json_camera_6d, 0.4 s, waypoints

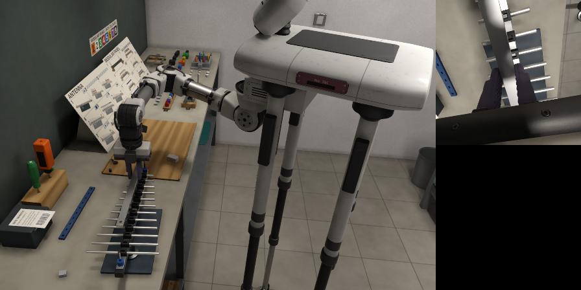R -275 99 1222, -5 85 53, 100 4 2, 20. Base. Camera 917, 4 -85 -53
{"arm": {"position": [-0.275, 0.099, 1.222], "rotation": [0.005, -0.532, 0.847, 0.999, 0.042, 0.020], "gripper": 0.020}, "base": [0.000, 0.000, 0.000]}

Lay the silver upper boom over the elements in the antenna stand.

{"arm": {"position": [-0.268, 0.145, 1.160], "rotation": [-0.002, -0.531, 0.847, 0.999, 0.039, 0.027], "gripper": 0.000}, "base": [0.000, 0.000, 0.000]}
